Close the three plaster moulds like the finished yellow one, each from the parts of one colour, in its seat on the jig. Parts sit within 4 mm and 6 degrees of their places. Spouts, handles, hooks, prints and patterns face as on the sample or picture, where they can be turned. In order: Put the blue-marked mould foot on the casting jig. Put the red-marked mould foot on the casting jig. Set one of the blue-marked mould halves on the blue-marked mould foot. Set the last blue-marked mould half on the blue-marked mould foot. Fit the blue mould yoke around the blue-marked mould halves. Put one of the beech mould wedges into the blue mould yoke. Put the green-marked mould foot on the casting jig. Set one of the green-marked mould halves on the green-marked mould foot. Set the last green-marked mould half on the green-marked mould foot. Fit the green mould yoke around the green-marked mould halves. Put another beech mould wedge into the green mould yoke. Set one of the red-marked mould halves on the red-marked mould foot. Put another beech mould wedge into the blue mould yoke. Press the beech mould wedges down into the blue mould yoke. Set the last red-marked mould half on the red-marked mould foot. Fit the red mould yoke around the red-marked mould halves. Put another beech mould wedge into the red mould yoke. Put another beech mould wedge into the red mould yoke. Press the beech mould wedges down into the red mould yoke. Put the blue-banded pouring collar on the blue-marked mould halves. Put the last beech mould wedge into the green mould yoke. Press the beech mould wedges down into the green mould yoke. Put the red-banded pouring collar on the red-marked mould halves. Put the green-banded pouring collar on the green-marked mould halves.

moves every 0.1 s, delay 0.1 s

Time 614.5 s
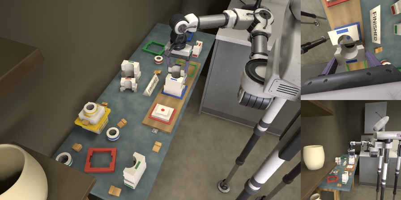C548 R534680460506600498408506539075e618629480

R501508497
R503506498500499502500
R503506498501499504500
R502505498502500504500
R501504498
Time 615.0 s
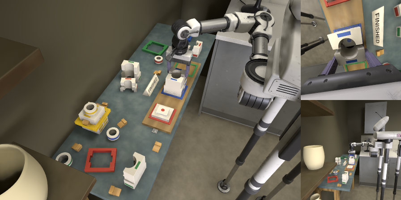C548 R534684459503600499408503538075e620632480

R499502498500500501500
R498501496
R498500495
R499500495
R499500497
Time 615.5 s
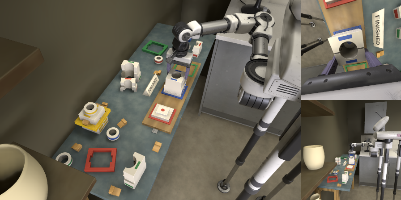C548 R534686457500600500408500538075e621633480

hold
hold
R500501500500500500516
hold
hold
hold
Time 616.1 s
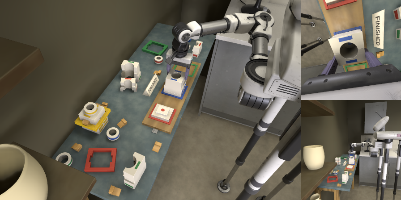C548 R534686456501600501408500538078e620632480

R500500500
hold
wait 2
R500488500500500500518
R501477503
R503474520
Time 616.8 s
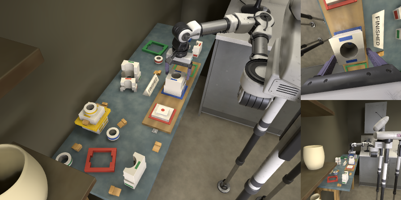C548 R534684456501600500408500538091e620632480

R507477540501500500500
R510487554503500499500
R511497561505499498500
R512504564507499498500
R512507565508499498500
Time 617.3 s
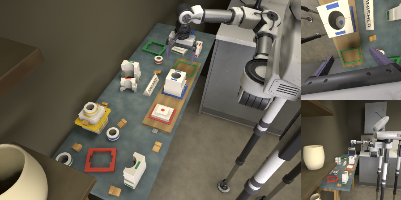C548 R538675478502600504407500538109e626630478

R512508564508499497500
R512509564508499497500
R512509565508499497500
R512508565508499497500
R511508565508499497500
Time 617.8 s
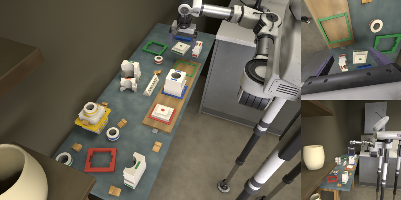C548 R544678509506599516407500536109e627632478

R511508565508498497500
R511508565509498497500
R511508565509499498500
R511510564508499498500
R511513563507499497500
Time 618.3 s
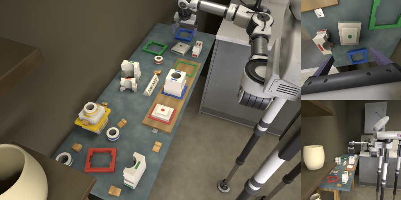C548 R551683548511595530406500534109e619634480

R510519561506499498500
R509525555505499498500
R506528539
R502526521
R501517509
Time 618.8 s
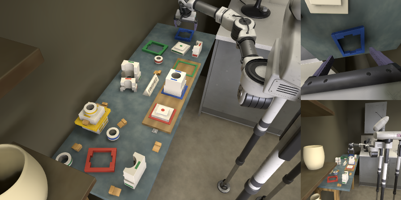C548 R556694577514592537406501533109e604642484

hold
hold
hold
R498509498501500500500
R498517497
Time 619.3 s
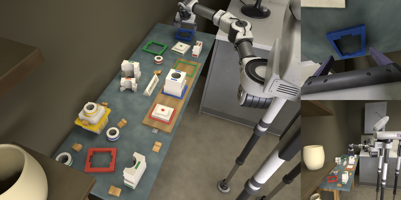C548 R556698579514591538406501533109e603644485

R499520498
R500517499
R500510500500500501500
R500503500
hold
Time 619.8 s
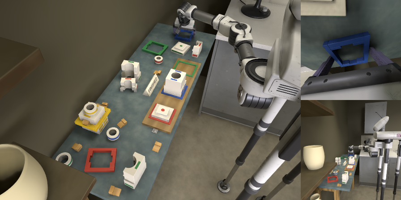C548 R556706578514591539406500533109e604648485

hold
R500500500500500500460
R500500500500500500460
R500500500500500500460
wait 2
R500500500500500500460
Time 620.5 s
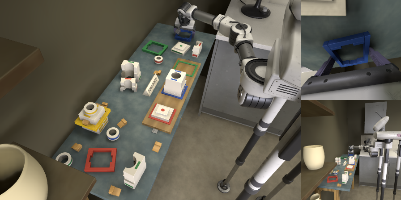C548 R556706578513591539406499533102e604648485

R500500500500500500490
R500500500500500500490
R500500500500500500490
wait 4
R499489497
R498478492
R495471476e517486498
R492472459
R490475447499501499500
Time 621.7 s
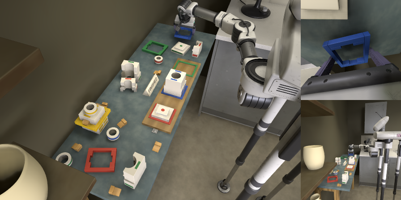C548 R555699573513591539406499533101e608644484

R489480441498501499500
R488484438497501499500
R488487438
R487488438498501500500
R487488437497501500500e507491496
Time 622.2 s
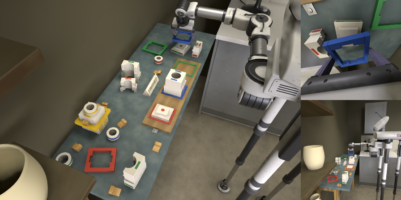C548 R549688542515591538406501534101e621634480

R488487437497502499500e502491497
R488487437497502499500e498490498
R487487437
R487488437498501499500
R487488437497501499500
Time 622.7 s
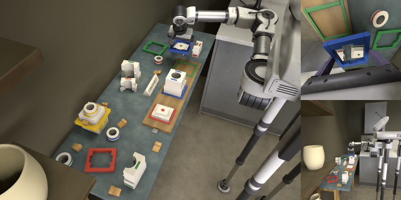C548 R542681509516592534407503536101e623629478

R487487438497501499500
R487488438498501499500
R487489437498501499500
R487490437498501499500
R488493440
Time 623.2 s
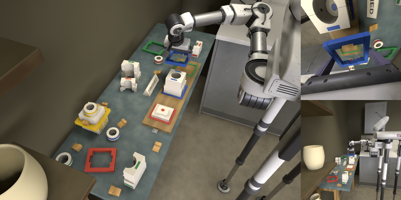C548 R536674475518593532407506537101e612621478

R490501452498501500500
R493506467
R496506483
R498502494
hold
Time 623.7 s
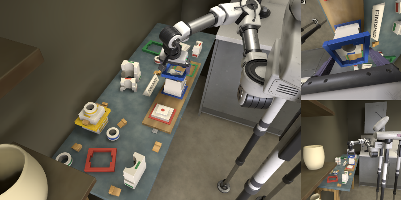C548 R531674453519593530408507538101e600617478

hold
R500503500
R500506499
R501507497
R501507495501500500500
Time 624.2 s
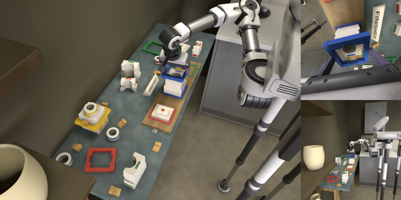C548 R531676453519594529408507538101e599618478

R501508495502500501500
R501508497503500502500
R500511499505500502500
R500515501506500502500
R500517501504500502500
